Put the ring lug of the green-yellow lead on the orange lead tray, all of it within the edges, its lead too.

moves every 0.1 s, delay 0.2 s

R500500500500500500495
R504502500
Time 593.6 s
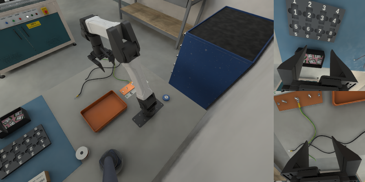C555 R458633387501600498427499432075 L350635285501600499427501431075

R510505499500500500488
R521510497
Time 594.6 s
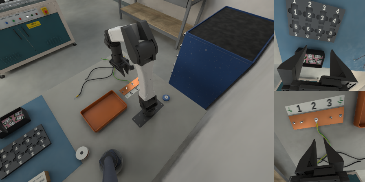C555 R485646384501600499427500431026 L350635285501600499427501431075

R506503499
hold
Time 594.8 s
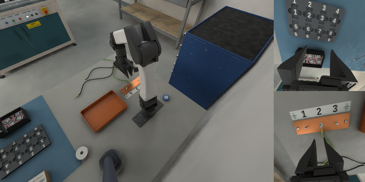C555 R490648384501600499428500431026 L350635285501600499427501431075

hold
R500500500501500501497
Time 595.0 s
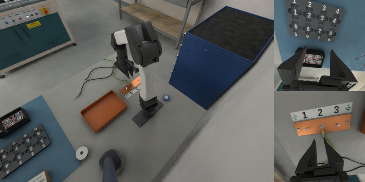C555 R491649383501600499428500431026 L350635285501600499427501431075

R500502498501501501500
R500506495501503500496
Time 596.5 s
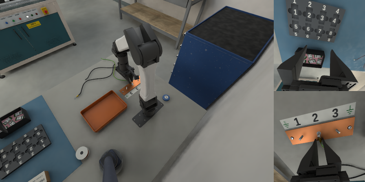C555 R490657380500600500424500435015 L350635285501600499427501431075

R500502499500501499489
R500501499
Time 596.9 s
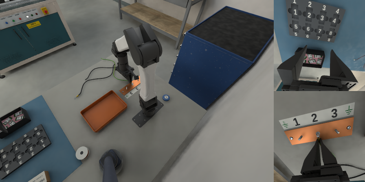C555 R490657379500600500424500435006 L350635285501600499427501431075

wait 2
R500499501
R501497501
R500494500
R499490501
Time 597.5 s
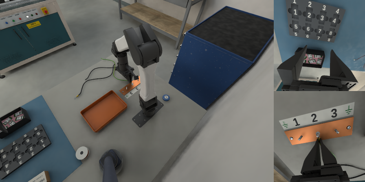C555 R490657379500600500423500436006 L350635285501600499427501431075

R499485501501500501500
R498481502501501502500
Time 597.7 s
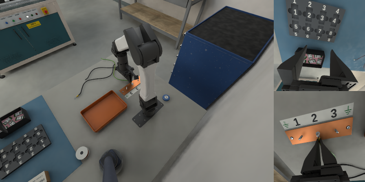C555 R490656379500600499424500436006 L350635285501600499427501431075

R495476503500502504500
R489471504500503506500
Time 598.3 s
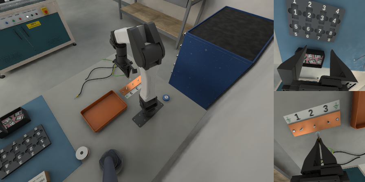C555 R486642380491600499421492439006 L350635285501600499427501431075

R468454505499511519500
R464452505499512521500
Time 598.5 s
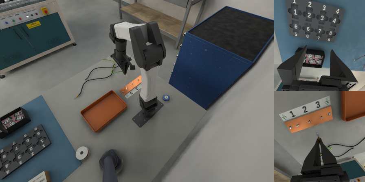C555 R481635381481598499419484444006 L350635285501600499427501431075

R461450505499513524500
R459450504499514525500
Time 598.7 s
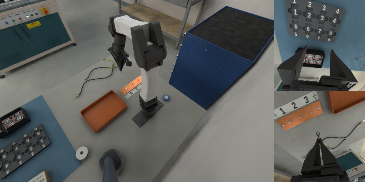C555 R474626382469595500418473450006 L350635285501600499427501431075

R459450502499514525500
R458449502500514525500
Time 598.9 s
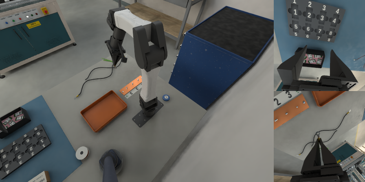C555 R466617383454589502419459458006 L350635285501600499427501431075

R459450497500513525500
R461451491501512524500
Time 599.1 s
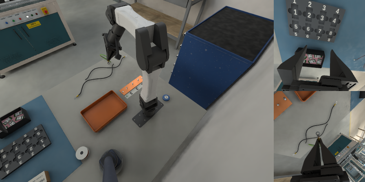C555 R458608383440580507423445467006 L350635285501600499427501431075

R464454482501511523500
R468457474501510521500
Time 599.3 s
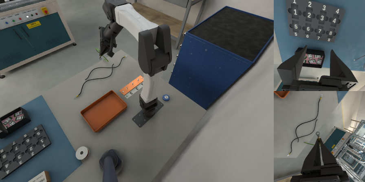C555 R450599383429569512430433474006 L350635285501600499427501431075

R472461467501509519500
R477465462501509517500
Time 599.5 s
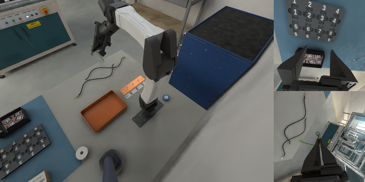C555 R443590379420558518439423478006 L350635285501600499427501431075

R482469456501508515500
R489473451501507513500
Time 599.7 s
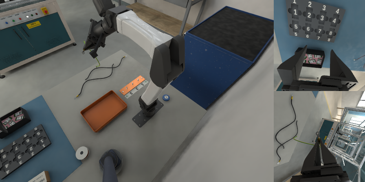C555 R438582372415548524448417482006 L350635285501600499427501431075

R498478446502505512500
R507483442502504510500
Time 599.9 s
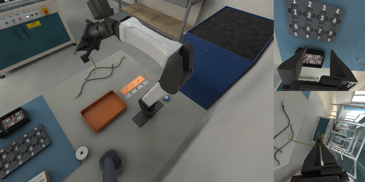C555 R434577363413540528455412484006 L350635285501600499427501431075

R515487442501504508500
R520489444501503507500
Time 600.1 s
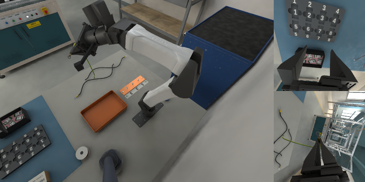C555 R434573351411533531461409485006 L350635285501600499427501431075

R524492451500503506500
R525494457500502505500
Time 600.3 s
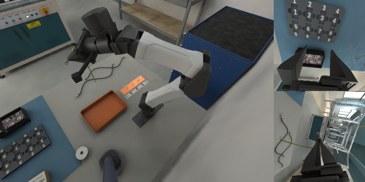C555 R437571339410529533465407486006 L350635285501600499427501431075

R525497464500502503500
R525499469500501503500
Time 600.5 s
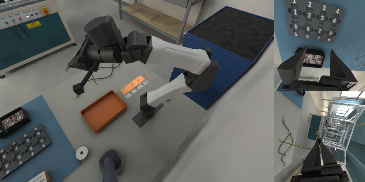C555 R442570330410526535468406487006 L350635285501600499427501431075

R523501477
R521500482
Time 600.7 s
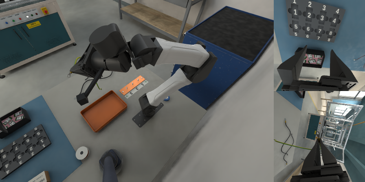C555 R447569322410524536469406487006 L350635285501600499427501431075

R515501488
R511498492500500502500
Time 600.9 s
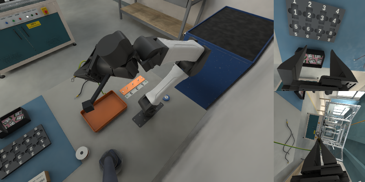C555 R451570318410523537470405487006 L350635285501600499427501431075

hold
hold
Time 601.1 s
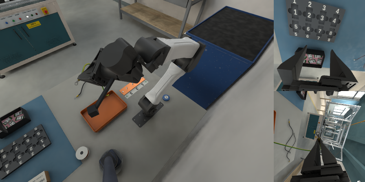C555 R454571315410524537469406486006 L350635285501600499427501431075

hold
hold
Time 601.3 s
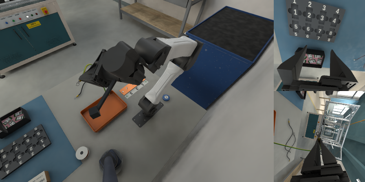C555 R455571315410523537470406486006 L350635285501600499427501431075

hold
R499491499499499503500
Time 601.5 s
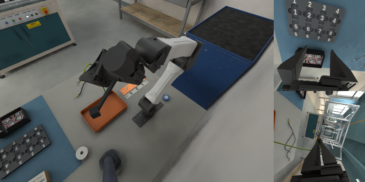C555 R455572315410524538469406486006 L350635285501600499427501431075

R500493499
R499498498
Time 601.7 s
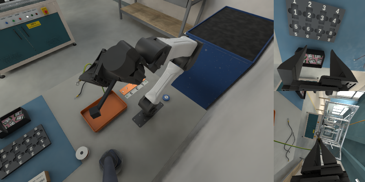C555 R455571315410524537470406486006 L350635285501600499427501431075

R498504498500500501500
R497514496501500499500
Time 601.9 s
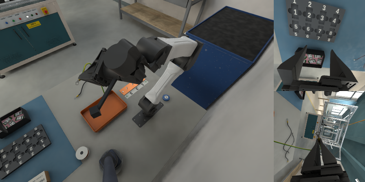C555 R455570315410523537471405486006 L350635285501600499427501431075

R495522495502500497500
R494529495500499495500
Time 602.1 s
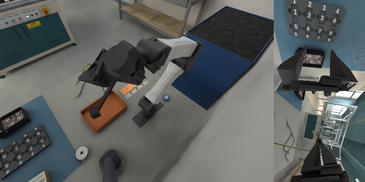C555 R454572314410523537471405486006 L350635285501600499427501431075

R494535494499498492500
R494540494498497487500
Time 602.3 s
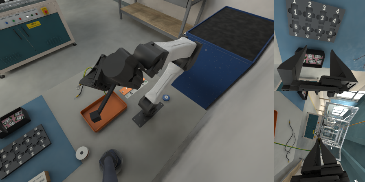C555 R453577313410525537468407484006 L350635285501600499427501431075

R495541495497495483500
R496540497497493479500
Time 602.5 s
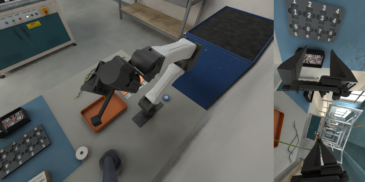C555 R452585312411531535462409484006 L350635285501600499427501431075

R498539498497490476500
R500535498498488474500
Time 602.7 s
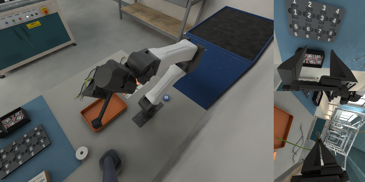C555 R451592311414542530452414485006 L350635285501600499427501431075

R501530498498487475500
R502527497500485476500
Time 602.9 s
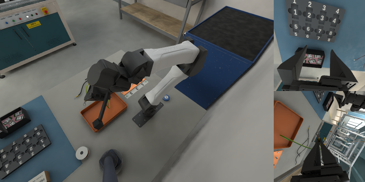C555 R450600310421557522440422482006 L350635285501600499427501431075

R503526498501484476500
R504524499502482477500
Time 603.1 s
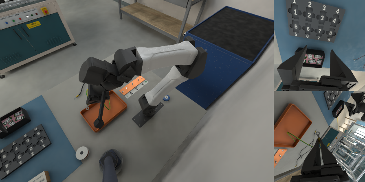C555 R450606309429569514430433476006 L350635285501600499427501431075

R506523500503482479500
R508524502504480480500
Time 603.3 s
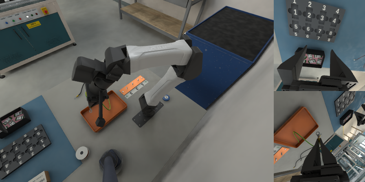C555 R451611309440580506424445466006 L350635285501600499427501431075

R509523503504479481500
R510522505504478483500
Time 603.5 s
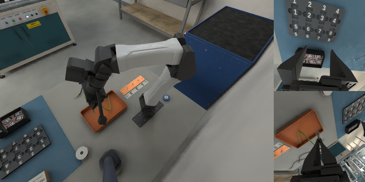C555 R452615308451587500423456454006 L350635285501600499427501431075

R511522507505476484500
R511521508505476485500
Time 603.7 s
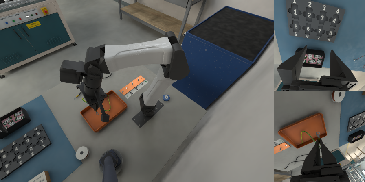C555 R453620309462593496426467442006 L350635285501600499427501431075

R510521509505475485500
R510521510505475487500
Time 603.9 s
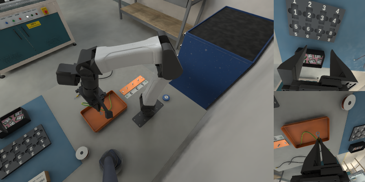C555 R455625310473596494434477429006 L350635285501600499427501431075

R510522512504474489500
R510521514504473491500
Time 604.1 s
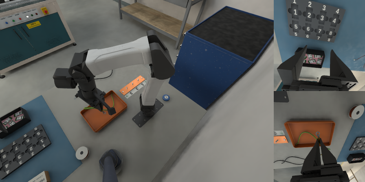C555 R457629312484598493445485418006 L350635285501600499427501431075

R512523516504473492500
R512524517504472493500
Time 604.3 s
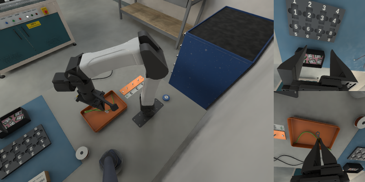C555 R459633314491599493461490409006 L350635285501600499427501431075

R511524519504472494500
R509523519504473495500
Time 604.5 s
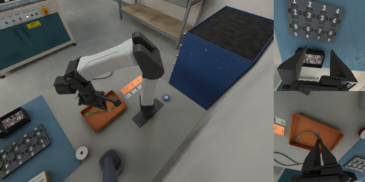C555 R461638317497600495478494403006 L350635285501600499427501431075

R509522518504474496500
R508522516503476497500
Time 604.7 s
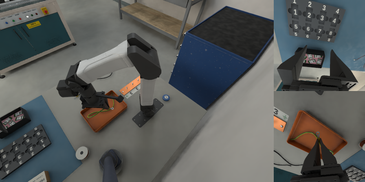C555 R463642321501600497498497400006 L350635285501600499427501431075

R507521515502478497500
R505518511502481498500
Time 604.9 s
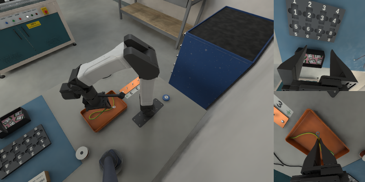C555 R465646324504600499515499401006 L350635285501600499427501431075

R504515508502485499500
R503511507501490499500
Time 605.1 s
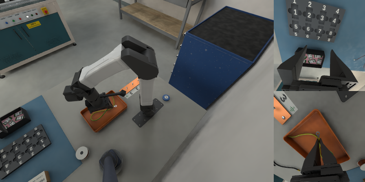C555 R466650326506600501530499404006 L350635285501600499427501431075

R502508505501493499500
hold
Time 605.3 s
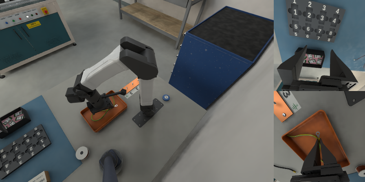C555 R466653327506600502538500407006 L350635285501600499427501431075

hold
hold
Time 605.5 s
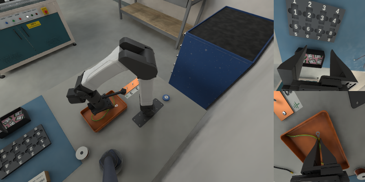C555 R466654328506600502542500409006 L350635285501600499427501431075

R501502499
R502503496501500500506
R504504493
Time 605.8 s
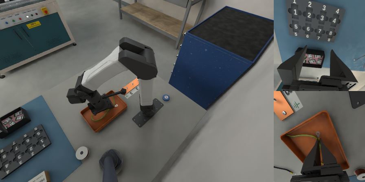C555 R467654328506600502542499409006 L350635285501600499427501431075

R504504491501501499510
R504503492
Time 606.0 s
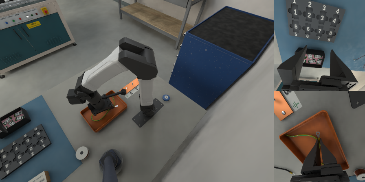C555 R467654327506600502542499409006 L350635285501600499427501431075

R504502495501500500504
R508501502500499501500
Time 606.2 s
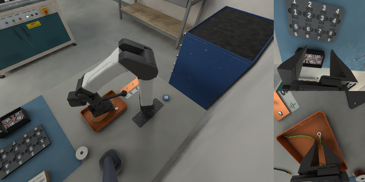C555 R468655324507600502541499409016 L350635285501600499427501431075

R512499508500497502500
R517497512499496503500
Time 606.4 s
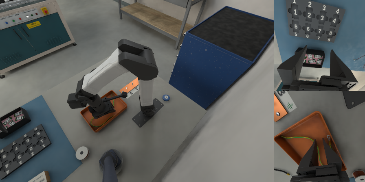C555 R468655323507600503541499409020 L350635285501600499427501431075

R518494514499496503500
R513483513499497504500
